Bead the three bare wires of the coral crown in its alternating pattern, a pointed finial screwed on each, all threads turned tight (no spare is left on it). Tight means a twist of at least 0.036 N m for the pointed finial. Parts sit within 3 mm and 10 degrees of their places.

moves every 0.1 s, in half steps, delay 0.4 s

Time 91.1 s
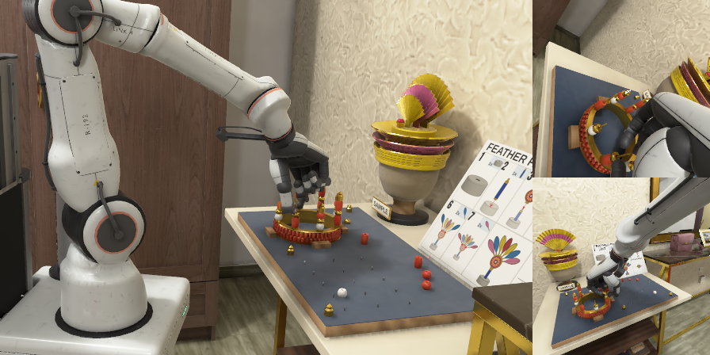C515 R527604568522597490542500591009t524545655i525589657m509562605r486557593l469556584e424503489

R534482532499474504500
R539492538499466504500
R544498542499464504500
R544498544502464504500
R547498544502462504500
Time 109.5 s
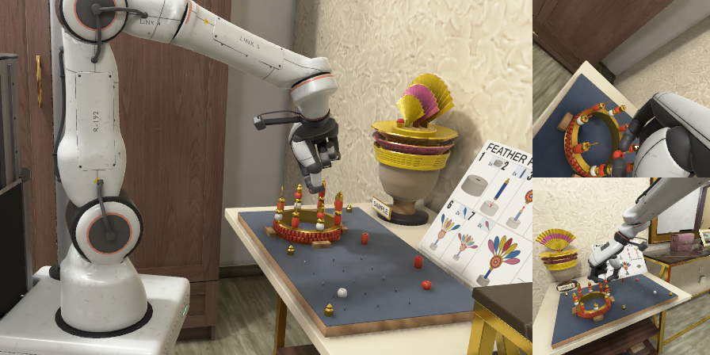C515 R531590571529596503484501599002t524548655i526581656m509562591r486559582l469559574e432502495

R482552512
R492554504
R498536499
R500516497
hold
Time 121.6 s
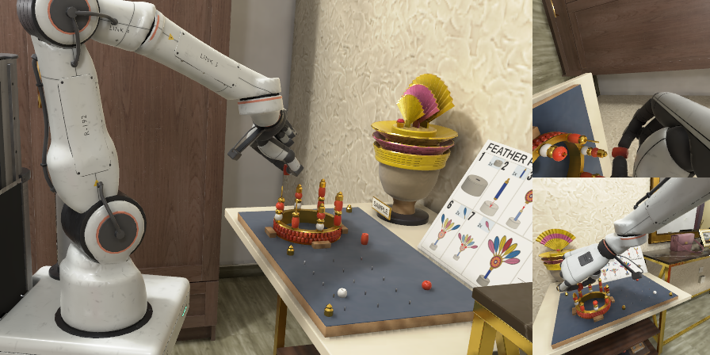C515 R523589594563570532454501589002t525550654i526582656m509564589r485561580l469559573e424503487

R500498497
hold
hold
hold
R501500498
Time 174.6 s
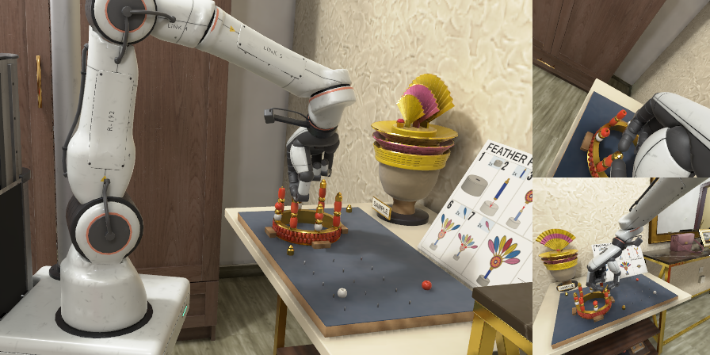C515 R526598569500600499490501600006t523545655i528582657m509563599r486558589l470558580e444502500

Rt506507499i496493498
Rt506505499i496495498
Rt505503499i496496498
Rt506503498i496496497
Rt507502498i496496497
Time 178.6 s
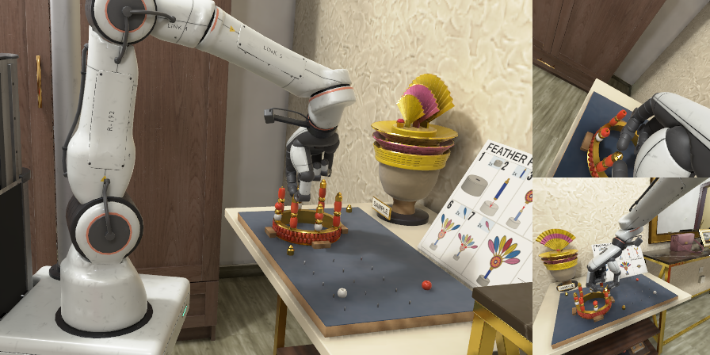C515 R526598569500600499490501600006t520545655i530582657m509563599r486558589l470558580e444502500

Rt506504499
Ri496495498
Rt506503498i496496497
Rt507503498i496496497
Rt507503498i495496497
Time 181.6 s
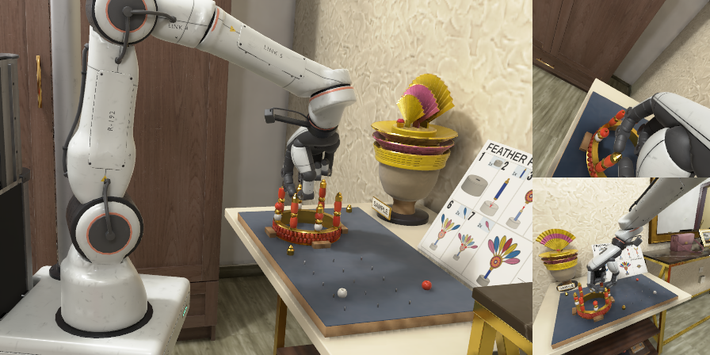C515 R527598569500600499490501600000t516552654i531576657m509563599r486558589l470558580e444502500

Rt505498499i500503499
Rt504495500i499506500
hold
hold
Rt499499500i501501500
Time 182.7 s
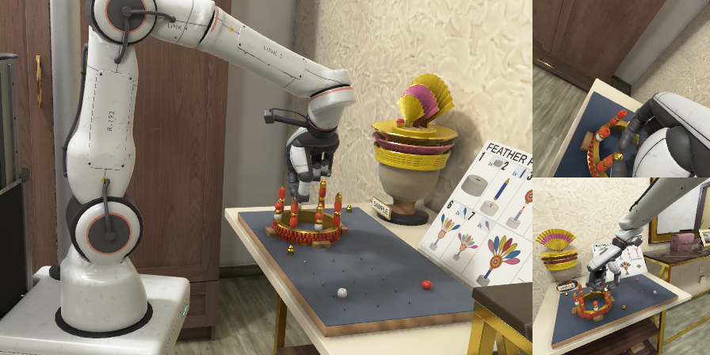C515 R526598569500600499490501600007t524545655i526583657m509563599r486558589l470558580e444502500

Ri501494500
Rt500505500i501494500
Rt500499500i500494500
hold
Rt500502498i500497498
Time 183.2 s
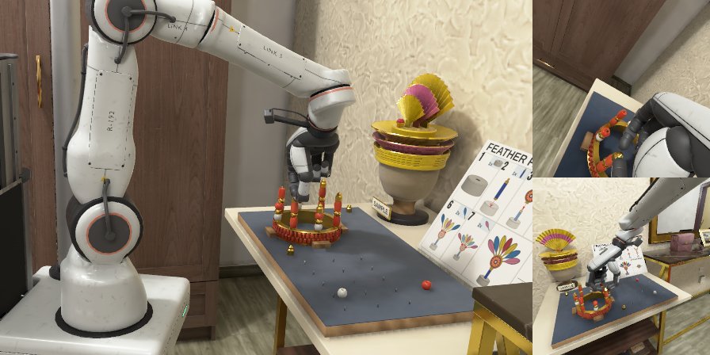C515 R526598569500600499490501600001t524549655i526581657m509562605r486557593l470555584e444502500

Rt501505498i501498497m500500497r500501498l500501498
Rt501507498i501496498m500500496r500501496l500501497
Ri501495498m500500495l501501497
Rt501507497m500500496r500500496l501501497
Rt501508497i501494497m500500496r500501496l500501497
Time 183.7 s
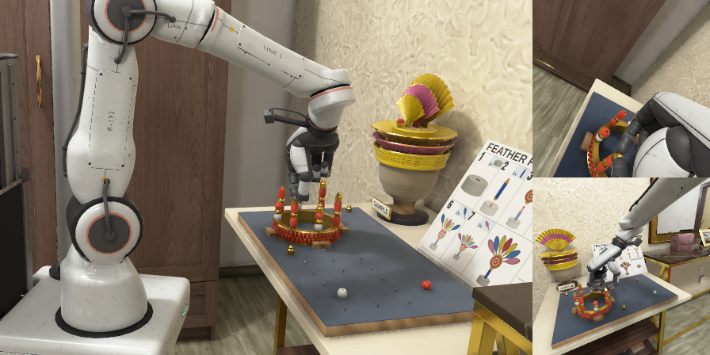C515 R526598569500600499490501600000t524549655i526578657m509562605r486557594l470555584e444502500

Ri501493496m500500497l500501497
Rt501509496m500500497r499501497
R498500499500508500500
R500500497501522498500t501510496i502491496m500500497r500501497l500500498
R500500497503530500500
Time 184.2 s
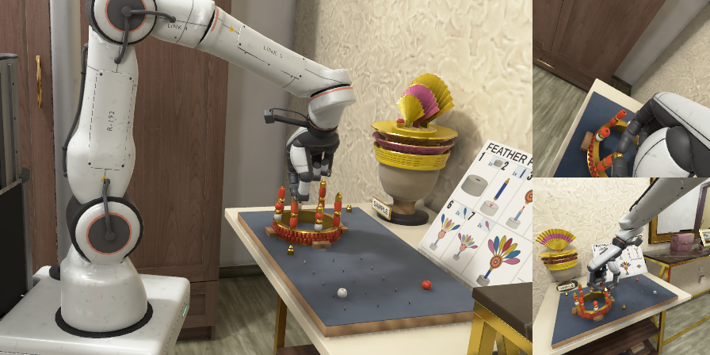C515 R526598569500600499490501600000t524549655i526578657m509562598r486558587l470557578e444502500

R500498497503532500500t502511495i502490495m500501498r500501498l500501498
R500500497501534498500
R500500497500532497500t503512495i501489494m500501498r499501498l501501498
R501498498500532500500t504513494i502489493m500500498
R502498497500532500500
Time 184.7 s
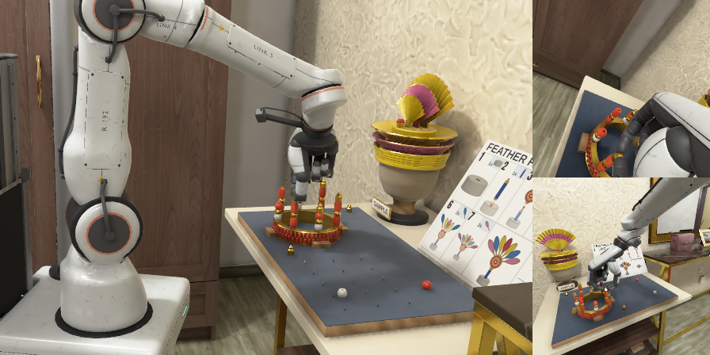C515 R527598568500600500510500600000t523550655i527578658m510563594r486559583l469558576e438501498

R501498496501532498500t505514493i503488493m500500498r500501498l500500499
R500498497501534498500
R500498497501534498500
R498498496498532499500
R498498496498532499500i500488493m500501499r500501499l500501499
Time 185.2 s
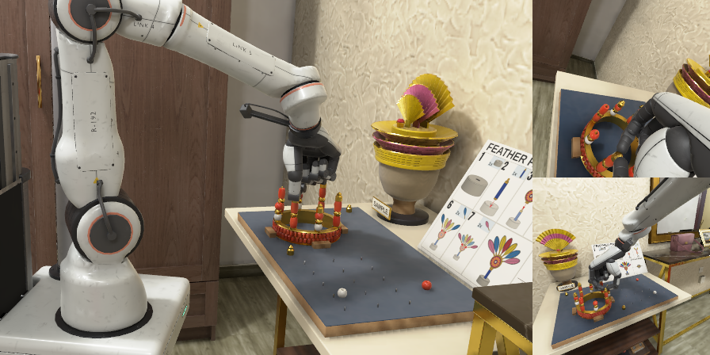C515 R527598568500600500540500592000t522550655i527578657m510563591r485560581l469559574e429502494

R498498496501532498500
R500498497501526498500
hold
hold
hold
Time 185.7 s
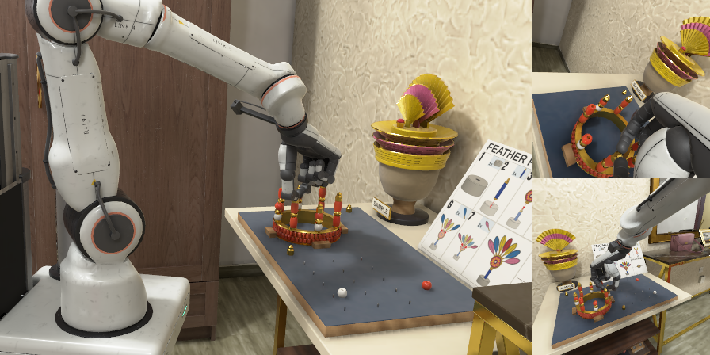C515 R527597568500600500564500577000t522550655i526578657m510564590r486561580l468559573e424503490

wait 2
Rt503507497i501494497
Rt499500500i500499500
Rt500499500i500501500
Rt500498500i500502500
Rt500497500i499503500
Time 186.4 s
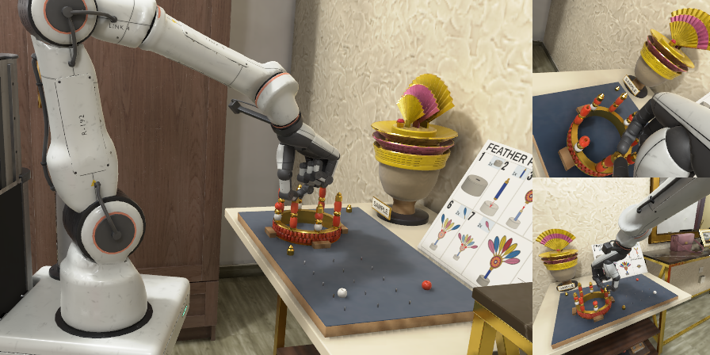C515 R527597568501600501570499572000t522550655i526577657m510564589r486561580l468560572e423503489

Rt500496500i499505500m500499502r500499501l500499501
Rt501497499i499507499m500499507r500497504l501497504
Rt502500499m499499508r500495506l502496506
Rm499500509r500498509l501499505
Rt502502500m500500504l501499503
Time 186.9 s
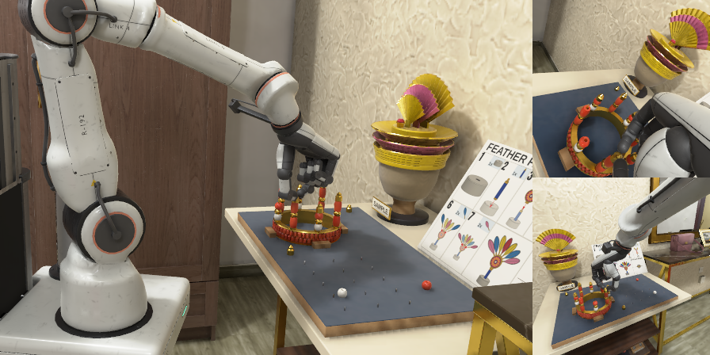C515 R527597568501600501570499572005t522546655i526581657m510564590r486561580l468560573e423503489

Rm500500503r500499504l500500502
Rm500500503r500500503l500500502
Rr500500503l501500502
Rm500500503l501500502
Rm500500503r500500502l501500502
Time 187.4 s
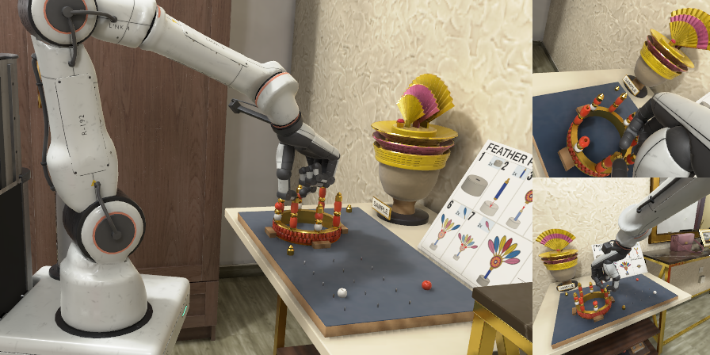C515 R527597568501600501570499572007t524547655i525587656m509563600r486557590l469556579e423503489

R500492497501500498500l500500503
R500480497502500497500m500500502
R497470498504500495500
R497464498505500494500
R500460507509498491500l501499500
R505456524516496492500
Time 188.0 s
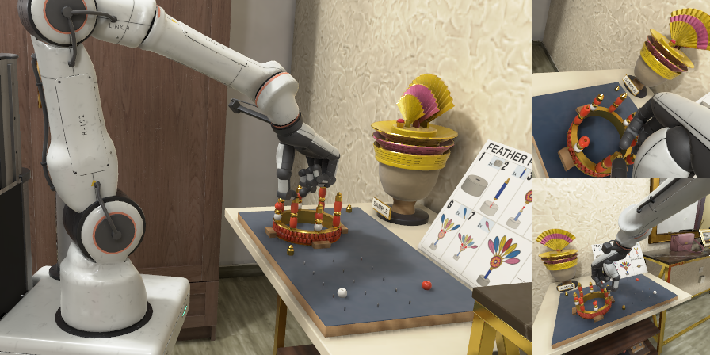C515 R527597568501600501570499572006t525547655i525587656m509562604r486557593l470556583e422503488

R511450543521496491500t500496500i500504500
R518444560528496488500
R525446568532498486500
R531446567535504486500
R536454553534512487500
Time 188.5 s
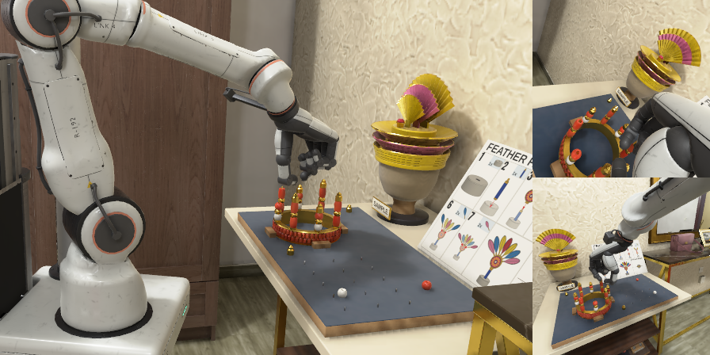C515 R528586572509599510568487572006t525547655i525587656m509562605r486557594l470555584e417504485

R537468531530522490500
R538482513526530492500
R535496493520532497500
R534500480516536499500
R533496475514536498500
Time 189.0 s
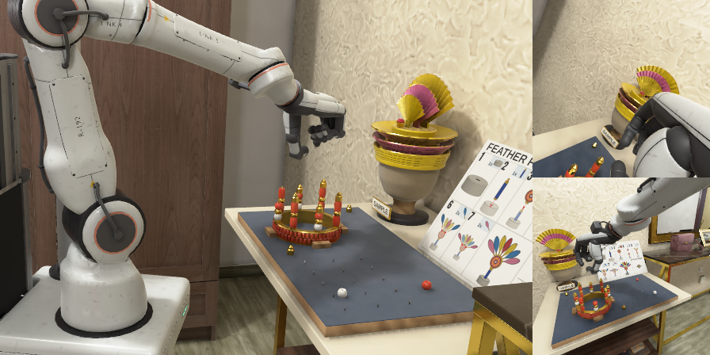C515 R535573588520592534567462564012t524543655i525591657m509562605r486557594l470555584e420504486

R534492470514536498500
R533496465512536497500
R529502460510536497500
R524508453507536500500
R519518447505536506500
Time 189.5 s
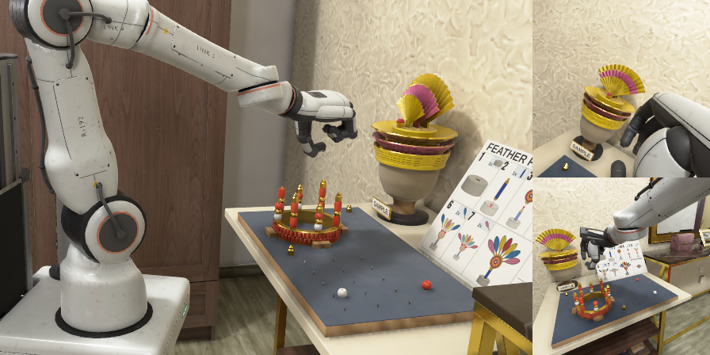C515 R546570587535584542580450534012t524543655i525591657m509562605r486557594l470555584e421504485

R509530443501536508500
R498540442498536513500
R486550441494534518500
R476558441491530523500
R465562445490528527500
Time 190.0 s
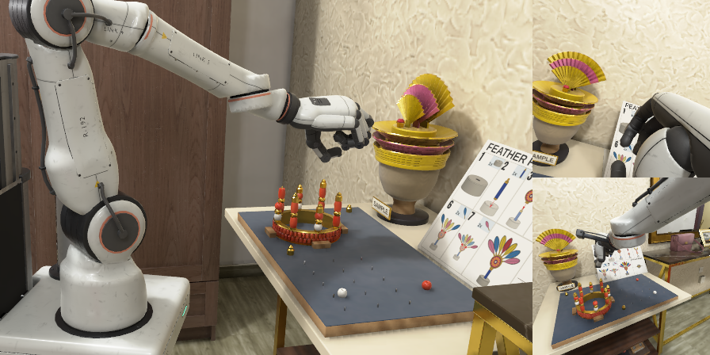C515 R554571575547581536586450501012t524543655i525591657m509562605r486557594l470555584e422504485

R458562452489524529500
R450564456488520531500
R439566461488518533500
R433566466490516535500
R432562471490512535500
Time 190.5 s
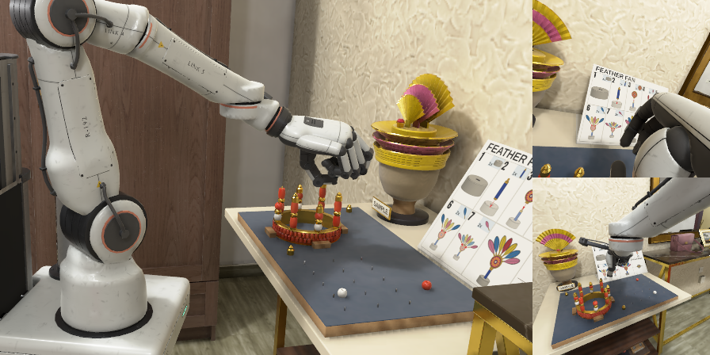C515 R548587558538591518591467474012t524543655i525591657m509562605r486557594l470555584e423504484

R434558475490508535500
R446552478492506529500
R466544483492502519500
R485528487493500510500
hold
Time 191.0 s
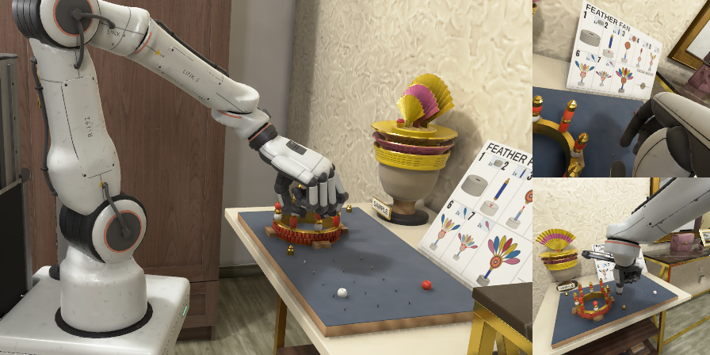C515 R532603549515599507592488463012t524543655i525591657m509562605r486557594l470555584e424503484

R500502497
hold
hold
R501510508
R503520517
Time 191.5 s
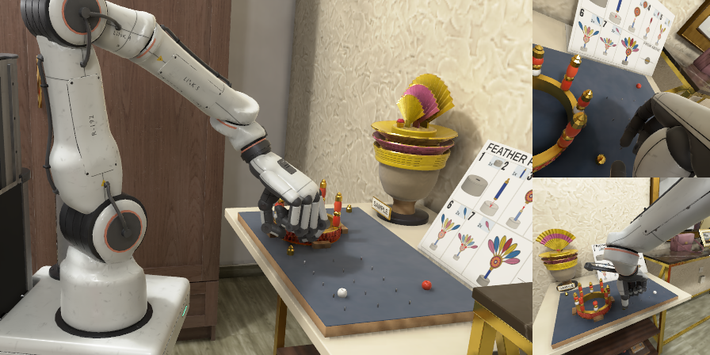C515 R523613545501600500592500461012t524543655i525591657m509562605r486557594l470555584e426503486

R503526517
R502526511
R501524506502498501500
R502520501
R500512497
hold
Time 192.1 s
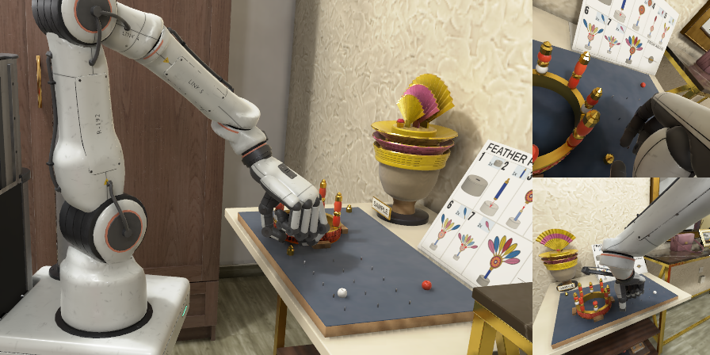C515 R523618548500600500592500461012t524543655i525591657m509562605r486557594l470555584e431502491

R498498499
Rt500505500i500497500
Rt500507500i500495500
Ri500495500
Ri500495500
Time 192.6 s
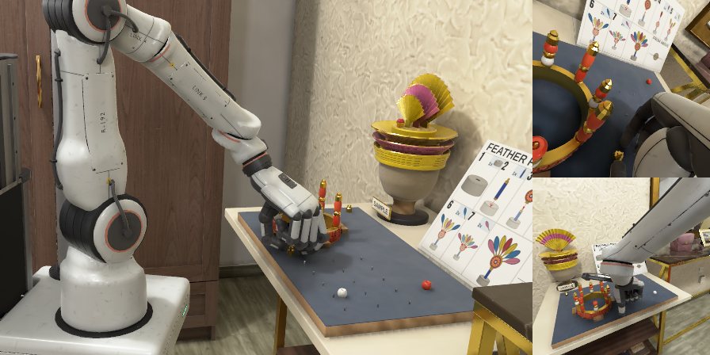C515 R523622549500600501592501462012t524543655i525591657m509562605r486557594l470555584e432502492

Ri501495500
Rt500502500i501495500
Rt500502500i501495500
Rt500503500i500495500
Rt500500499i500499499
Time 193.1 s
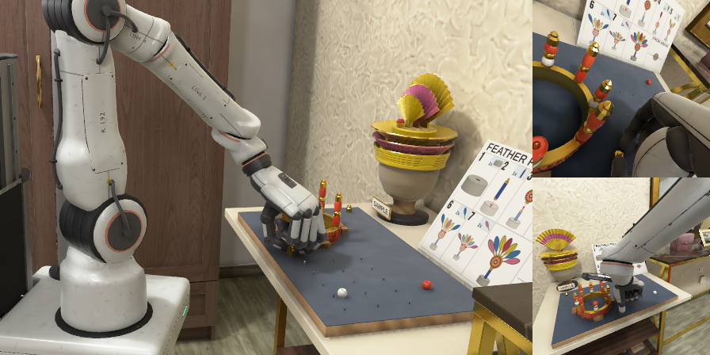C515 R523621549500600501592500462002t524550655i525585657m509562605r486557594l470555584e432502492

Rt500502498i500498498m500500498r500500498l500501499
Rt501503498i501497498m500499495r500500496l500501497
Rt501504498r500500496l501500496
Rt501505498i501496498m500500495r500500496l501501496
Rm500500495r500500496l501501497
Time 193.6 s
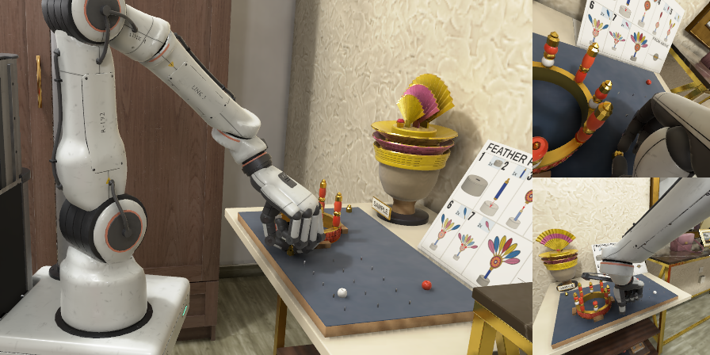C515 R523621549500600501592500462000t524551655i526580657m509562605r486557594l470555584e432502492

Rt500506498i500495498r500500496l500501497
R501498498t501506497m500500496r500501496l500501497
R501490498m500500496r500501496l500501497
R500478500
R498460499t501507497m500501496r499501497l500501497
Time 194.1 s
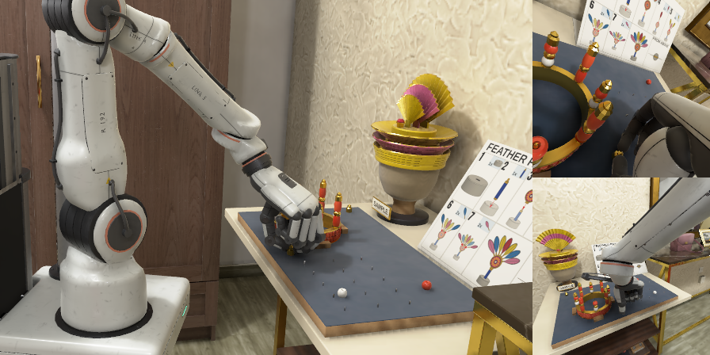C515 R523621549500600501592500462000t524551655i526580656m509562597r486557587l470557579e432502492

R498442499
R500420500i501494497m500501497r499502498l500501498
R499410504
R497416515499498502500m500501499r500502498l500501499
R495434524499492502500
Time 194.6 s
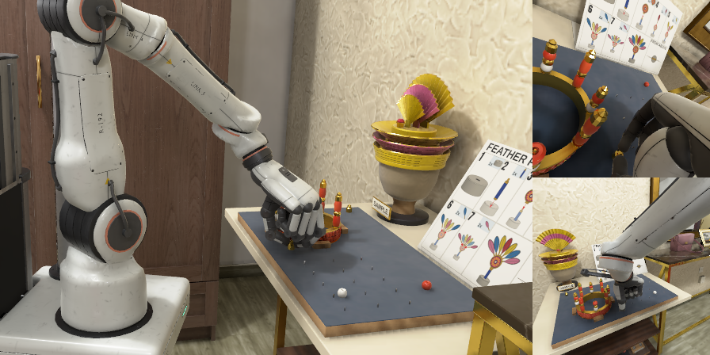C515 R523617549500600501592500462000t524551655i526580657m509562592r486558583l469558575e430502490

R497456525500480500500
R496476519500470500500
R497486518500464500500
R497486518500464500500
R495488521502464501500
